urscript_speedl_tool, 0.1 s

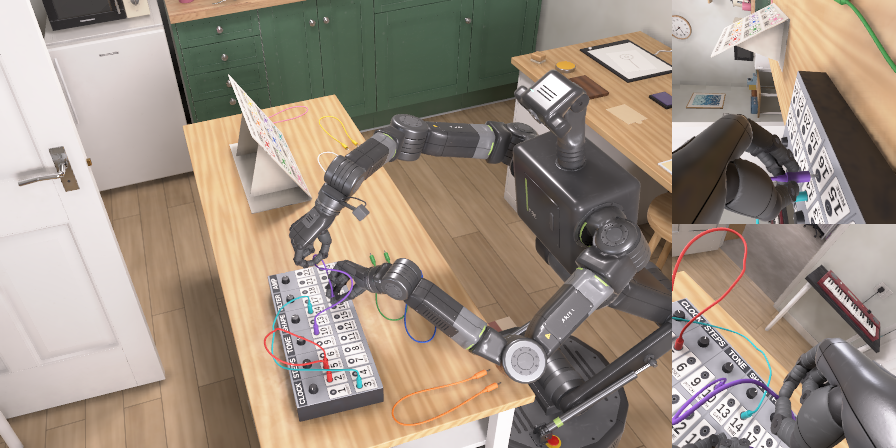R -116 997 1085, 1 100 0, -88 0 -47, 0, tips 18 40 107, 19 51 108, 7 45 63, -10 43 56, -22 41 51. L -78 1120 1106, -72 69 -8, 25 14 -96, 4, tips 15 -36 124, 24 -56 126, 6 -52 125, -10 -43 56, -22 -42 51. Base. Camera 1213, -4 63 78, 100 6 0

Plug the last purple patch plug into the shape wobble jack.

speedl(in_tool([0.006, -0.001, 0.017, 0.00, 0.00, 0.00]), a=5) # right
rq_move(254) # right
set_thumb([0.000, 0.000, 0.000]) # right
set_index([0.000, 0.000, 0.000]) # right
set_middle([0.000, 0.000, 0.000]) # right
set_ring([0.000, 0.000, 0.000]) # right
set_little([0.000, 0.000, 0.000]) # right
speedl(in_tool([0.013, 0.006, 0.012, 0.00, 0.00, 0.00]), a=5) # left
rq_move(255) # left
set_thumb([0.000, 0.000, 0.000]) # left
set_index([0.000, 0.000, 0.000]) # left
set_middle([0.000, 0.000, 0.000]) # left
set_ring([0.000, 0.000, 0.000]) # left
set_little([0.000, 0.000, 0.000]) # left
set_base([0.000, 0.000, 0.00])
